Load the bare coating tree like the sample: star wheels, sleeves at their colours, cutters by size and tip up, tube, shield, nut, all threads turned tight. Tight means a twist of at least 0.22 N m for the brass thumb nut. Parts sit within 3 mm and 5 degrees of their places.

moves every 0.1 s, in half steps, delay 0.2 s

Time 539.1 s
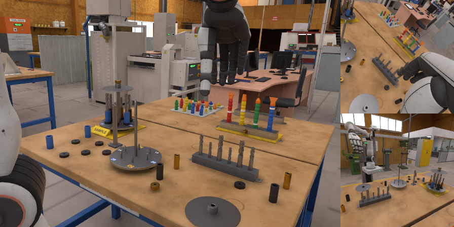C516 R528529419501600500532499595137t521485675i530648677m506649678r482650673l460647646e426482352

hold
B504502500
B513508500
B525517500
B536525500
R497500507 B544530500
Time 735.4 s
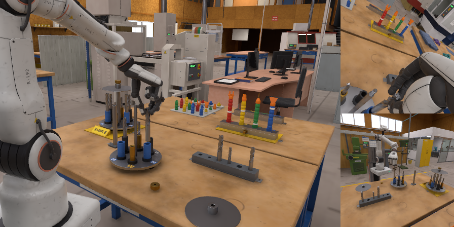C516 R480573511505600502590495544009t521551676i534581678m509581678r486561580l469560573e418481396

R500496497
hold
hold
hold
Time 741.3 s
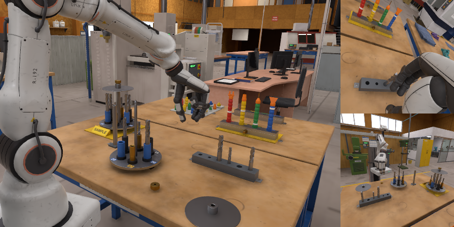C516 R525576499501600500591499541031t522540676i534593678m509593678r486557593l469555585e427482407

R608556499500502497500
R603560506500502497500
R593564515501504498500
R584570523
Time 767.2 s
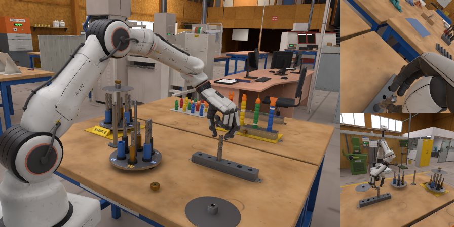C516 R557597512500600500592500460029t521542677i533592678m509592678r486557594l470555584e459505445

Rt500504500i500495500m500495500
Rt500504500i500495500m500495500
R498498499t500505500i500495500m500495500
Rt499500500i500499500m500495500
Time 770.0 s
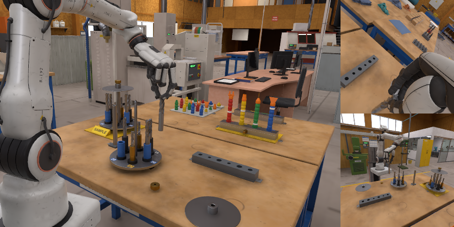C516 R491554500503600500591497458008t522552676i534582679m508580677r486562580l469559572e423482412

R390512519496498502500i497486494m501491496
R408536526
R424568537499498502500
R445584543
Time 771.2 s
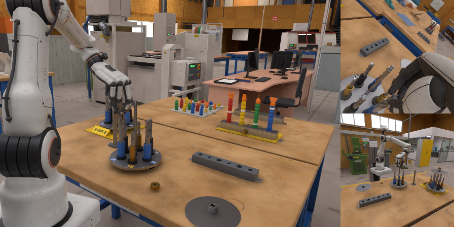C516 R452575514504600498591496460008t522552676i534582678m509581677r486562580l469559572e419485424

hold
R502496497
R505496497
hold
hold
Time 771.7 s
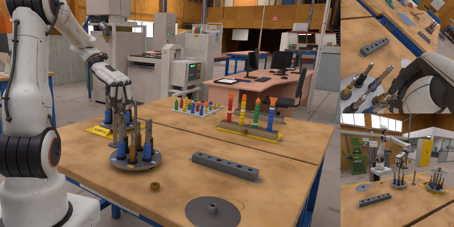C516 R452575514504600498592496460008t522552676i534582678m509581677r486562580l469559572e419485423

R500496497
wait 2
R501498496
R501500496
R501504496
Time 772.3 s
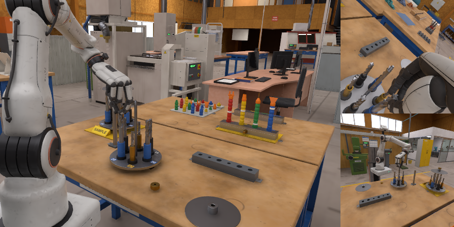C516 R452575514503600499591496460008t522552676i534582678m509581677r486562580l469559572e419485423

R500506497
R500506497
R501504498t500520493m500492496
R501504498
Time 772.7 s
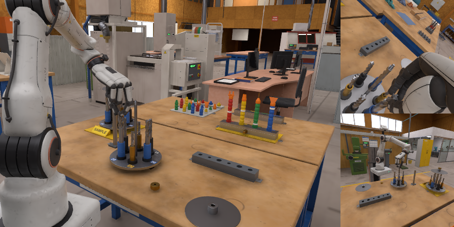C516 R452577514504600499592496460008t522552676i534582678m509581677r486562580l469559572e419485423

R500506497
R501506496
R501506496
R501506498
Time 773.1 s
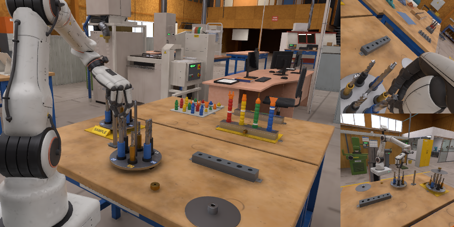C516 R452579514504600499591496460008t522552676i534582678m509581677r486562580l469559572e419485424

R501506498
R501504498
R500504497
R500506497
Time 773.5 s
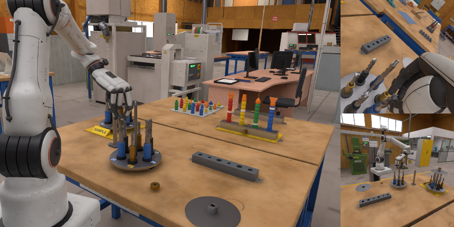C516 R452581514504600498592496460008t522552676i534582678m509581677r486562580l469559572e419485425

R502506497
R502506497
R500504497
R500496497
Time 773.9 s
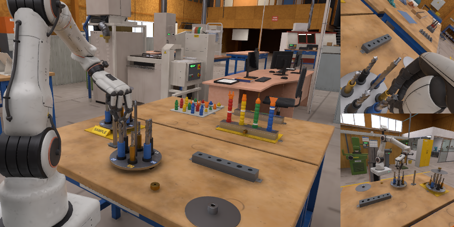C516 R452583514504600499592496460008t522552676i534582678m509581677r486562580l469559572e419486425

hold
Rt501520493i497485494
hold
hold
hold
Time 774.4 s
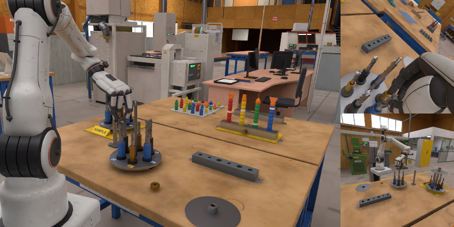C516 R452583514504600499592496460008t521552676i534582678m509581677r486562580l469559572e419486426

hold
R500494497
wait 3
R501498498
R500504497
R501506496
R501496498
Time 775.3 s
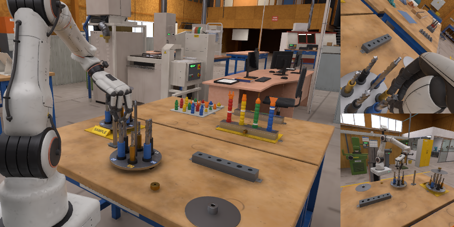C516 R452583514504600499592496460008t521552676i534581678m509581677r486562580l469559572e419486426

R501496498
hold
hold
R500496497
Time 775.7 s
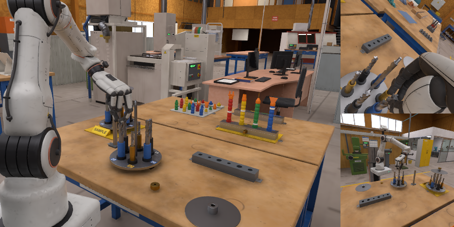C516 R452583514504600499592496460008t521552676i534581678m509581677r486562580l469559572e419486426

hold
hold
R501496496
R501494496
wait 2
R501498498t502520493i496484494m500492497
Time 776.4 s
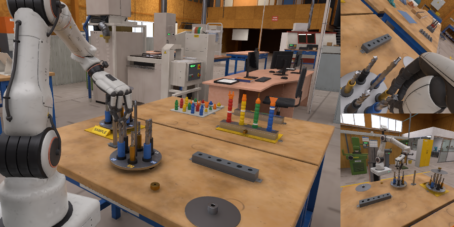C516 R452583514504600499591496460008t521552676i534581678m509581677r486562580l469559572e419485425

R501504498
R500506497
R500510497
R501514496
R500496497
hold
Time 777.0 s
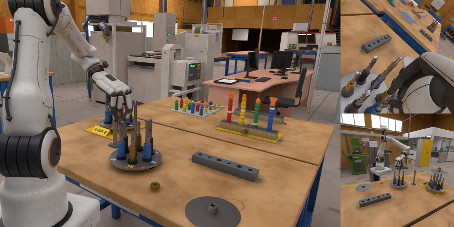C516 R452584514504600499591496460008t522552676i534581678m509581677r486562580l469559572e419485426

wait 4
R501496496
hold
R501494496
R500496497
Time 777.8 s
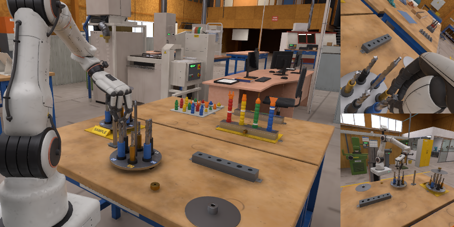C516 R452583514504600498591496460008t522552676i534581678m509581678r486562580l469559572e419486425

R501498498
R501502498
R500506497
R500510497
R500514497
R500496497
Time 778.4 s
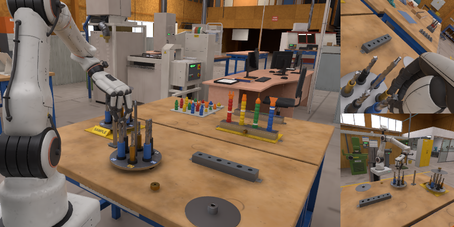C516 R452584514504600499591496460008t522552676i534581678m509581677r486562580l469559572e419485425

hold
hold
hold
hold
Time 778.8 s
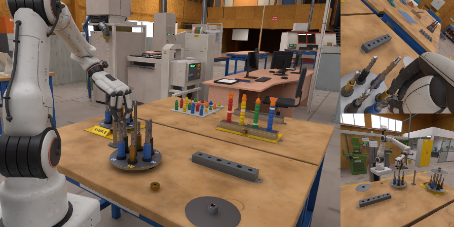C516 R452583514504600499591496460008t522552676i534581678m509581678r486562580l469559572e419486425

hold
R502496497
hold
R500494497
R500496497t503519493i496483493
hold
R501500498
R501504498
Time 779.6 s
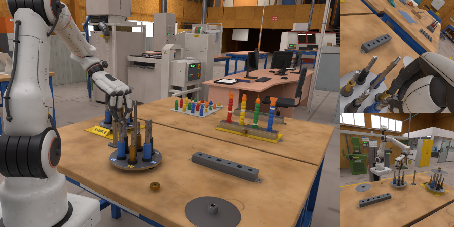C516 R452583513504600499591496460008t522552676i534581678m509581678r486562580l469559572e419485425

R500496497
hold
hold
hold
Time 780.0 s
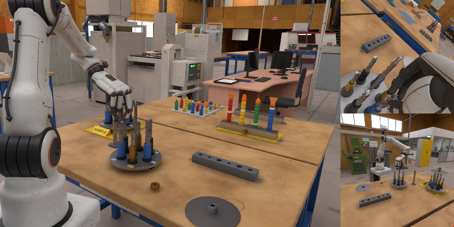C516 R452584514504600499591496460008t522551676i534581678m509580677r486562580l469559572e419485425

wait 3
R501498498
R501500498
hold
R501500496
hold
R501498498
R498498499
R498498499
R500496500
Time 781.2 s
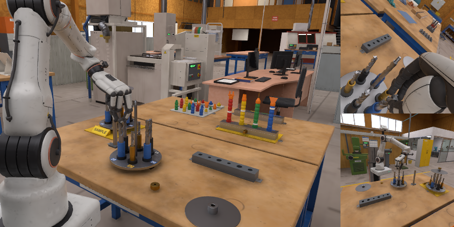C516 R452583513504600499591496460008t522551676i534581678m509580677r486562580l469559572e419485425

R504494501
hold
R502492497
R504492495
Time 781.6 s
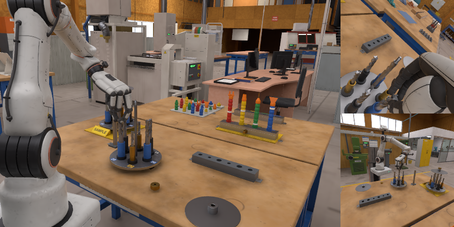C516 R452583514504600498591496460008t522551676i534581678m509580677r486562580l469559572e419486426

R502496497
R501500498
R500502497
R501502496
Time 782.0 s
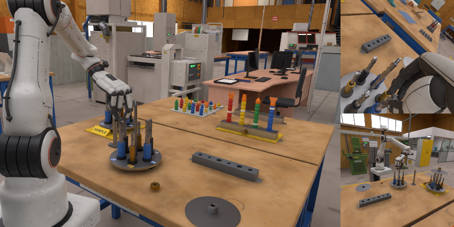C516 R453583514503600499591496460008t522551676i534581678m509580677r486562580l469559572e419485425

hold
R500502497
R498502499
hold
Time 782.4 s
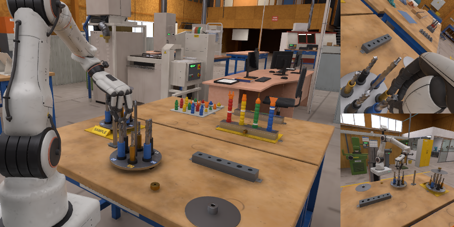C516 R453584514504600499591496460008t522551676i534581678m509580677r486562580l469559572e419485425

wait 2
R501500496
R499498494
R498498493
R498496496
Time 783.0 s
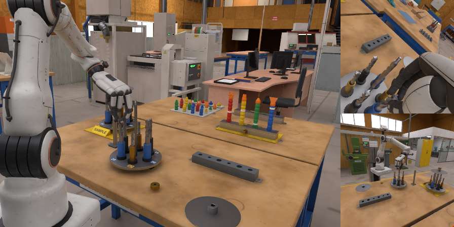C516 R452584513504600499591496460008t522551676i534581678m509580677r486562580l469559572e419486425

R498494499
R499496502
R500494500
R500492500
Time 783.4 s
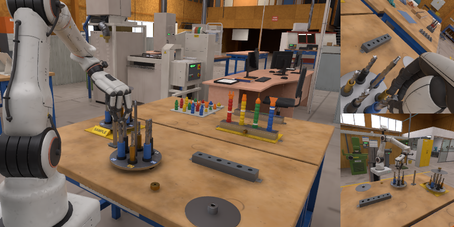C516 R452583513504600499591496460008t522551676i534581678m509580677r486562580l469559572e419485425

R500496500
R501500498
R501502498
R502502497
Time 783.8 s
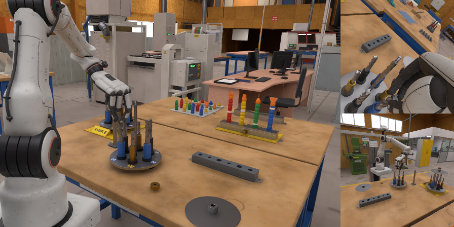C516 R452583514504600498591496460008t522551676i534581678m509580677r486562580l469559572e418486426

R501502496
R498500496
R498498499
R502498501
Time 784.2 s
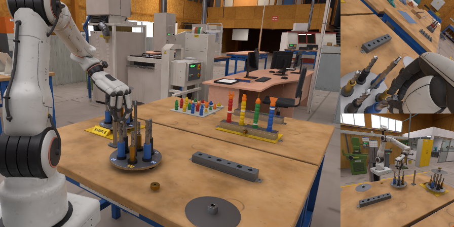C516 R452584514504600499591496460008t522551676i534581678m509580677r486562580l469559572e419486426

hold
R504494501
R503496500
R504494498
